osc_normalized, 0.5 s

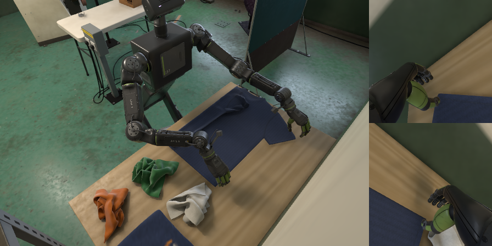R 630 -201 868, 6 0 -100, 100 -1 6, 48, tips 15 16 124, 21 78 125, 4 79 126, -13 79 121, -27 81 109. L 742 286 866, 20 0 -98, -98 0 -20, 48, tips 15 -15 125, 21 -78 126, 4 -78 126, -13 -78 122, -27 -81 109. Base. Camera 920 -639 1849, -50 42 -76, 68 73 -5

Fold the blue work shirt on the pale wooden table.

[-0.203, -0.060, -0.185, -0.002, 0.096, 0.017, 0.00, 0.000, 0.000, 0.000, 0.000, 0.000, 0.000, 0.000, 0.000, 0.000, 0.000, 0.000, 0.000, 0.000, 0.000, 0.000, -0.165, 0.002, -0.160, 0.000, 0.254, 0.006, -0.01, 0.000, 0.000, 0.000, 0.000, 0.000, 0.000, 0.000, 0.000, 0.000, 0.000, 0.000, 0.000, 0.000, 0.000, 0.000, 0.000, 0.000, 0.000]
